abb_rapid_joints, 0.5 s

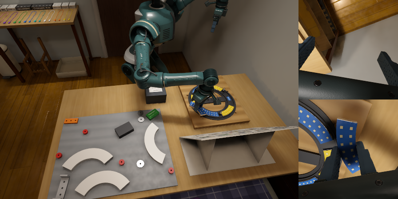R joints 73 64 -62 86 -98 103 44, 477 -421 97, -2 0 -100, -41 -91 1, 29. L joints 125 40 -97 107 -60 98 -113, 389 150 266, 0 0 -100, 0 100 0, 110. Torso joints 267. Base. Camera 481 -1032 792, -28 59 -76, 90 44 1
T_ROB_R: MoveAbsJ [73.1,64.3,-62.4,86.3,-97.8,102.5,43.9], vmax, fine, tool0;
T_ROB_R: g_MoveTo 28.6;
T_ROB_L: MoveAbsJ [125.0,40.5,-96.8,106.6,-60.1,97.8,-113.3], vmax, fine, tool0;
T_ROB_L: g_MoveTo 110.0;
Set_torso [267.3];
Set_base [0.0,0.0,0.0];

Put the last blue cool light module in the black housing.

T_ROB_R: MoveAbsJ [77.9,41.1,-64.4,72.0,-104.3,103.6,70.6], vmax, fine, tool0;
T_ROB_R: g_MoveTo 0.0;
Set_base [-0.1,0.0,0.0];
